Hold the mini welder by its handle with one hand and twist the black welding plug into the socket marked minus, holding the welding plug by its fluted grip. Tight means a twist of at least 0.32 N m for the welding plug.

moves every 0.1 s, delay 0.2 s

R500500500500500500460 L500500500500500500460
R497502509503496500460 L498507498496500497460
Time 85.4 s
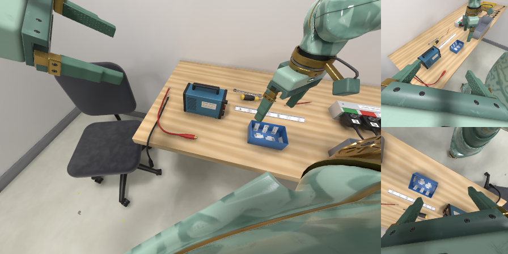C552 R561572312501600499411500455110e615490274 L469531311572558539529526408110e383523241

R492505524508490500460 L494518496489500492460
R486507538513483499468 L490528495483499486480
R481509546516478499500 L487534494478499483500
R479510547517475499500 L486537492476498481500
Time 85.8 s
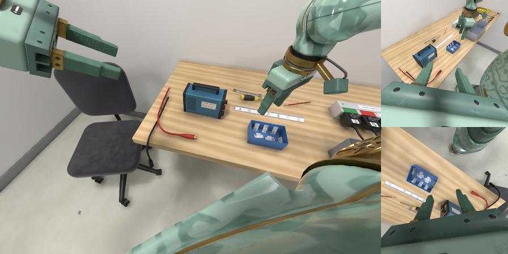C552 R559574319501600507416504447041e615492278 L467536310576555533531514406050e381527241

R479510545518474499500e502530530 L486536491475496481500
R480509541518473499500 L487535492475493481500
R481507538517473498500 L488534493475491482500
R482506536517473497500 L488535493475489483500
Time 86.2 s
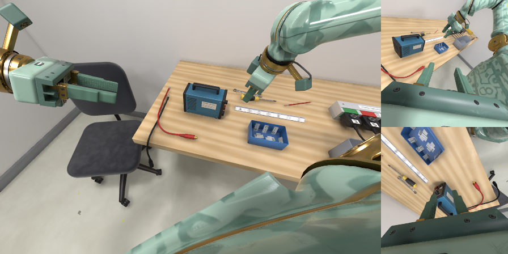C552 R550578339495595530441521422038e615501292 L462552306589542520534471411050e378543236

R483505533517473496500 L488535494475488485500
R485504530518473496500 L489535494475487487500
R487503529518474495500 L490536494475486489500
R488502527518474494500 L491537494474485490500
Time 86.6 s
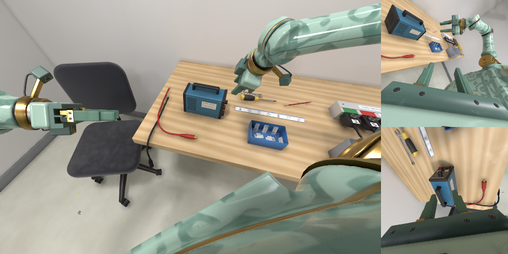C552 R542581354484587547476543413038e615511299 L457567304594527523535432435050e377556227

R488501525519474493500 L491538494474483492500e496505479
R490500523519475492500 L492538494474483494500
R491499521519476491500 L493538494474483495500
R491498519519476490500 L493540494474482496500
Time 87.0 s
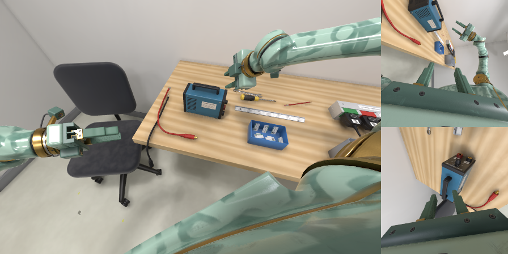C552 R537582365471575560513565425038e615517302 L453583301590525535535410475050e375561217

R491498516519476489500 L492540494474481497500
R492498515519476489500 L492540493475481498500
R493498513519477489500 L491540493475480499500
R494499511518477488500 L491541494475480499500
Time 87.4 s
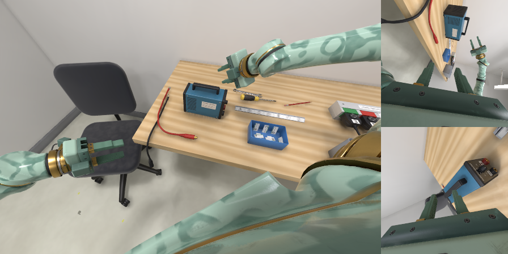C552 R533581373458563566546577456038e614520304 L450600299581536547529407521050e374561211

R493499510518477487500 L491541496475479499500
R493500509518477486500 L491541497476478499500
R494501508517477486500 L490540497477477499500
R494502506516477486500 L488540499479476498500e513467552
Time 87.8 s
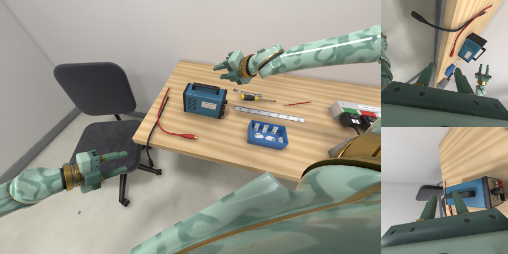C552 R530581378446554565568573496038e613521305 L446618297566553553515421560050e373555215

R494503504515477486500 L487541503480474498500e517483546
R494503502514477485500 L490541505481473496500e517502536
R495504502514476485500 L493539507483473494500e514516524
R496505501513476485500 L497538510485473492500e512527514
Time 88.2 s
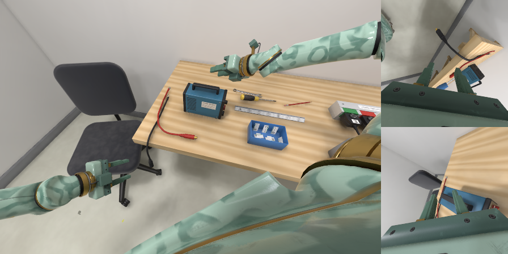C552 R527583381436552557576553537038e610519308 L442635297549567556485443581050e377544233

R496507500512475485500 L501537513485472491500e514531513
R496507499511475485500 L504536515485472490500e519528518
R498508499510475485500 L507537515485474490500e523525522
R498507499509477487500 L510533516486476490500e526520524
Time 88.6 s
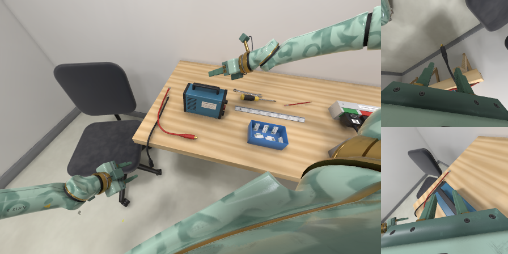C552 R525586381429558540562523575038e604516312 L441654303533576556442469576050e385557243

R499507499508479489500 L512529514486479491500e527516524
R500506498507482491500 L512523512487484493500e525512521
R500505498505486493500 L510519508489488495500
R500503498503491496500 L507512505493493497500
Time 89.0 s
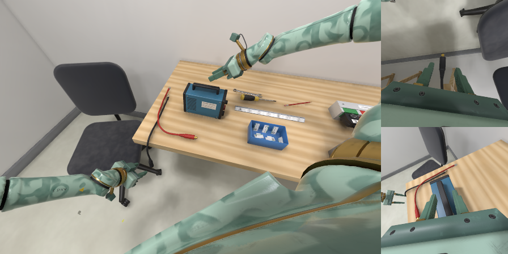C552 R524589381429566526539505592038e600515315 L445666308528582550420490560050e394563251

L503505501497497499500
hold
hold
hold
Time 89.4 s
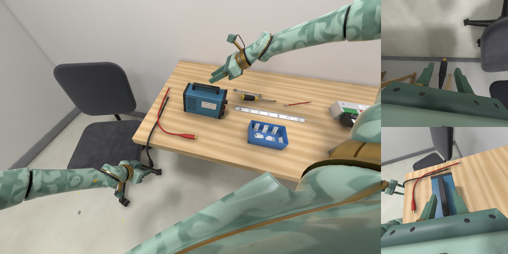C552 R524590380430568521529500596038e598516317 L447670310526585545415498553050e400565256

hold
R499501500 L502501500500494501500
R498503499 L503502499500487502500e500515492
R498505499 L505504498500482502500
R498506499 L505505498500478503500
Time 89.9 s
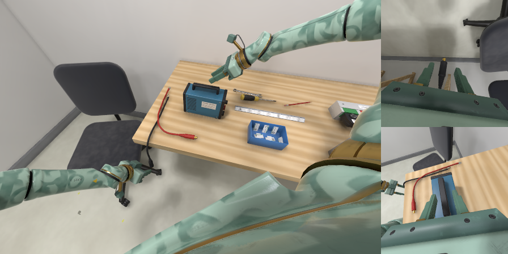C552 R524590380430568521529500596038e598516317 L447671310524585546413498550050e401566256

R498506499 L507504499500477503500
R498506499 L508503501501477503500
R497507499 L507502502502476503500
R496508499 L506502503502476503500e521520501
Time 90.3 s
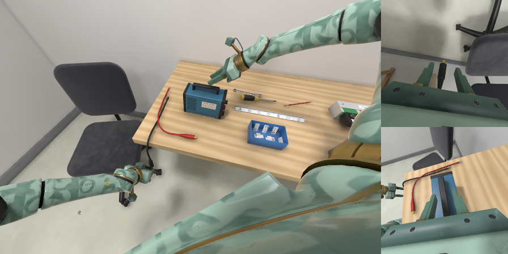C552 R523593380430568521529500596038e597517318 L449672310506586550402494521050e403575252

R496508499 L506502504502477503500e524518503
R496508499501499500500 L506502505503477503500e527518503
R496508499 L504502506503476503500e530517503
R496508500500500500500 L503502507502476503500
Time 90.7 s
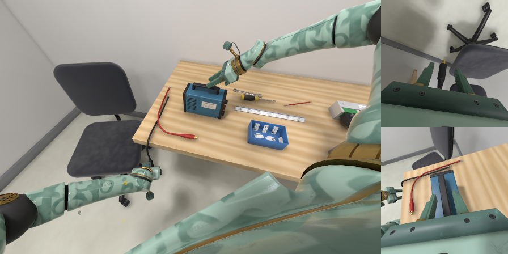C552 R522596380430568521529500596038e596519319 L452673311484585551401490486050e412584252

R496507501 L501503508502477503500
R496507501 L498504509502478503500
R496506500 L494505511502482503500
R497505500 L491506512502488502500
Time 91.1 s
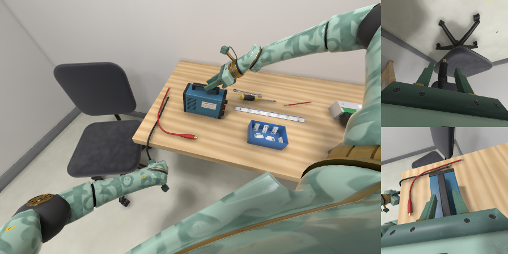C552 R520600380430568521528500596038e595522320 L453675314464582544413487453050e425591253

R498503500 L493504508501494501500
hold
hold
hold
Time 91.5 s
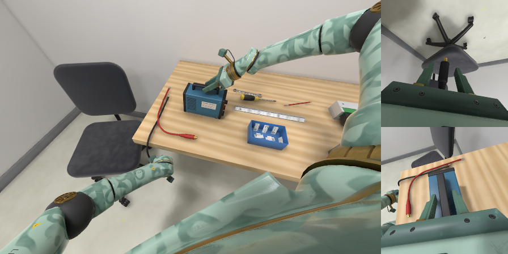C552 R518602380430568521528500596038e593523321 L450677319453580537424485436050e435592255

hold
L500500500
R500499500500500500462 L500500500500500500460
L500500499500500500460
L500500499500500499460
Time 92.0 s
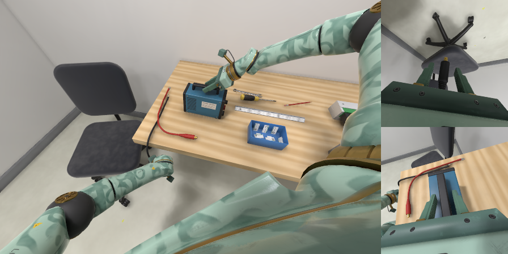C552 R518602380430568521528500596038e593524321 L450677319453580537424485436050e435592255

L500499500
hold
hold
L499499494501504499500
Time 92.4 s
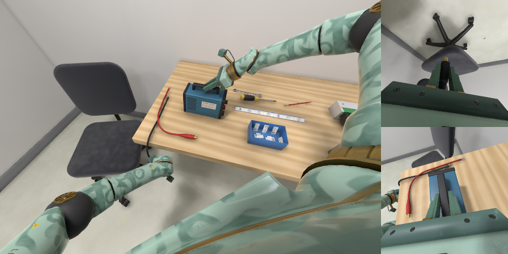C552 R518602380430568520528500596020e593524322 L450677319453580537424486436020e435592255

L496499483502512497500e464497491
R500495500 L492498472502520495500e445493484
R500487500 L490497464502525493500e438488478
R501482498500504500500 L490495461502529494500e441483476
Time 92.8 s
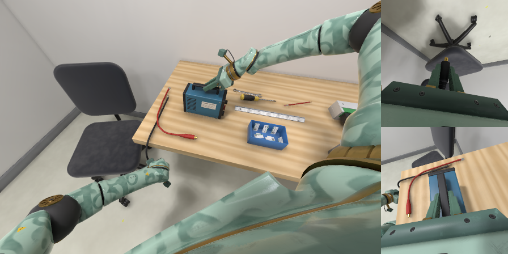C552 R518602380430568520528500596020e593524322 L449677314461581544417489445020e428592253

R503479494501509501500 L491492460500531498500e450478479
R504483490501513502500 L492491460499532500500e458475482
R507485489500514502500 L492491462499532501500e463477479
R506489489500514501500 L492491464499532502500e465483470
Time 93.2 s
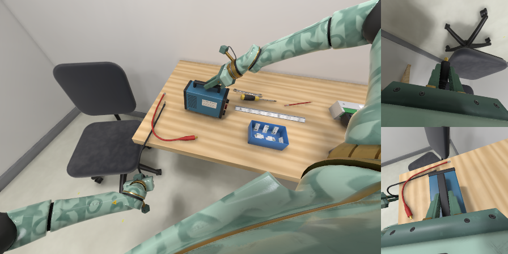C552 R520599379433569528538500593020e594519319 L445674298487582556401495485020e403585243

R505492489501514501500 L492490466500531503500e469484468
R505494488501513501500 L493488467502531503500e473484468
R506493489500513501500 L493487469504532504500e476484468
R507494489500514501500 L493487470504532504500e479483470
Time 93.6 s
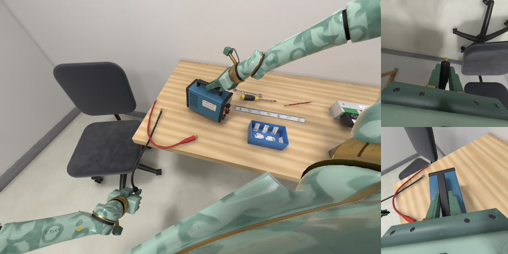C552 R522597375441569543558499581020e596512316 L442670283511583555405492531020e389577232

R506494489501514501500e502497497 L493487470504531505500e482482473
R506494489501514501500e503499498 L495486471505530505500e485481478
R507494488500514502500e500498499 L497484473507530505500e487480481
R507494488500514502500 L499482474509530506500e489480483
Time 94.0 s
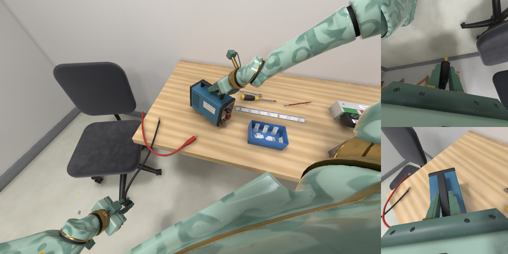C552 R525597371453569555575499566020e595507315 L439665271530581550430483569020e379569220

R506494488501513501500 L501481474510530507500
R506494489501513500500 L502480476510529507500
R506494489501514501500 L502480479510529507500
R506495489501514501500 L504479486512528508500
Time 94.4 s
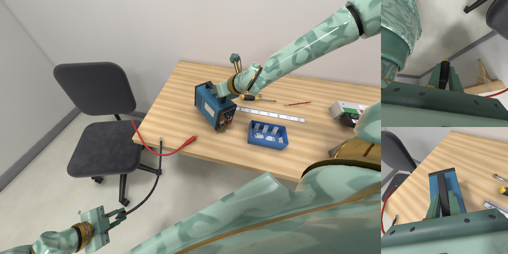C552 R529597367466569564588499547020e594506315 L439657260543579544468468589020e374560212

R506495489501514501500 L508477498515526509500e497484501
R505494489501514501500 L511474506517525509500e498488500
R505494488501514501500 L512473510518524510500e498489501
R505495488501513501500 L514474512518523510500e500490507
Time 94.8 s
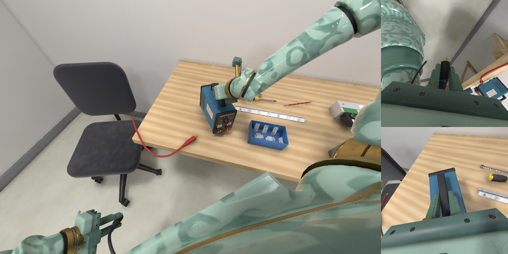C552 R532597363482569570597499525020e589505316 L441647257550576540510449585020e372551212

R506495489501513501500e493505506 L517476516518523510500e501491517
R506495489502514501500e497510507 L521479523518523510500e505492530
R507495488501514501500e495506504 L526482532518523511500
R506495489501514501500e493502504 L529484536518522511500
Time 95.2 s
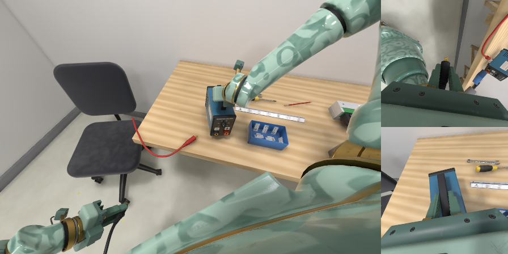C552 R535597359498569573600499503020e585505319 L448637264553573543545433559020e372546215

R506494489501514501500e493505504 L530484537519522512500
R506495488502514501500e492505505 L531485536519521512500
R506495488501514501500e490502504 L533488534519521512500
R506495489501514500500e490503504 L535492533520520513500
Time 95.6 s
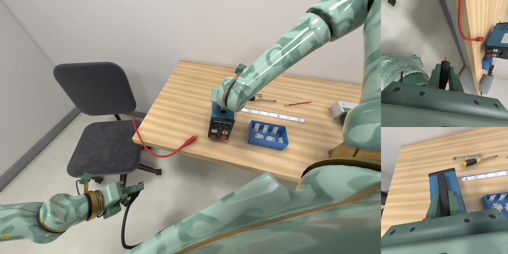C552 R538597355515569571598500480020e581507321 L460630280556570544570432520020e379542236

R505495488501514500500e489501503 L536494532520519513500
R504500490502511500500e490508506 L538496531520519514500e540496540
R503507492502507500500e495516507 L540497529521517516500e543501535
R502510495501504500500e497517507 L542500525520513518500e546506532
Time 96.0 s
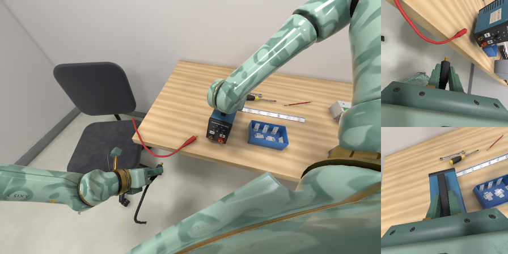C552 R541597350530569566591499459020e576509323 L476627294556568548582447478020e393538256

R501510496e497512505 L544503520520507521500e553511531
R500504498e496506503 L546504517520503523500e559521527
R501502498e498504501 L546505515520501524500e556531519
Re502502500 L543506516517500522500e549538510
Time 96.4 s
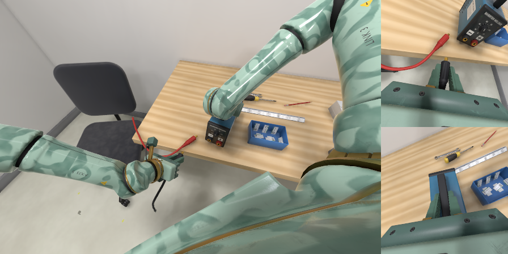C552 R541602350534568565589500454020e574515327 L495628306546566559586482453020e414540271

L537507515512498517500e540540502
L529506513508497512500e530536497
L522505510505498509500e522530495
L513504506503498506500e513520495
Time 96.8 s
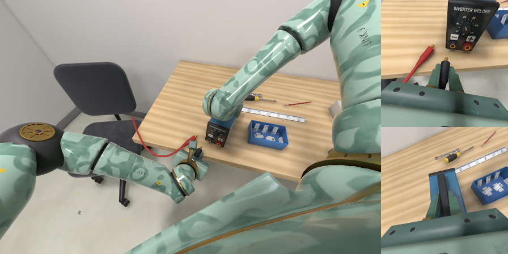C552 R541602349534567565589500454020e573515327 L512631313527562574586518453020e435555276

L505502502e505510497
hold
L499500500500500500500
hold
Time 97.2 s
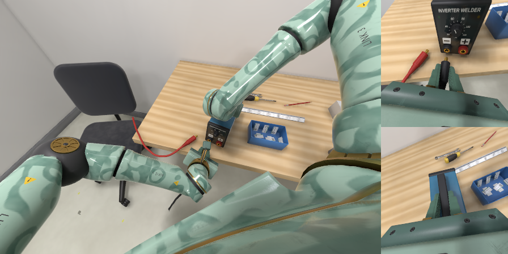C552 R541602350534567565589500454020e574516327 L517632315522560577586526456020e442564274

hold
hold
hold
hold
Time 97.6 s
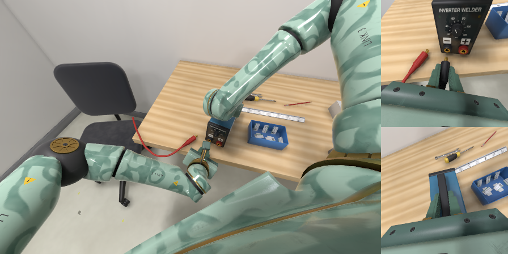C552 R541602350534567565589500454020e574516327 L517632315522560577586526456020e442564274

hold
hold
hold
hold
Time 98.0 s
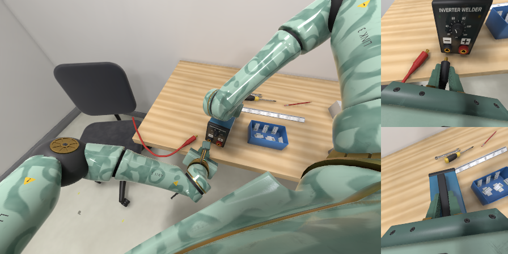C552 R541602350534567565589500454020e574516327 L517632315522560577586526456020e442564274

hold
hold
hold
hold
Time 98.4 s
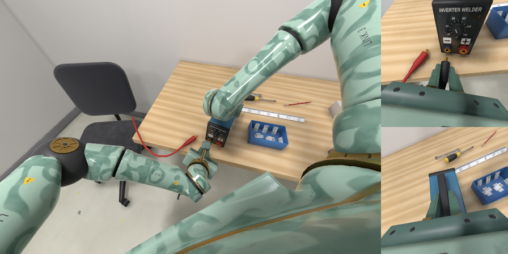C552 R541602350534567565589500454020e574516327 L517632315522560577586526456020e442564274

hold
hold
hold
hold
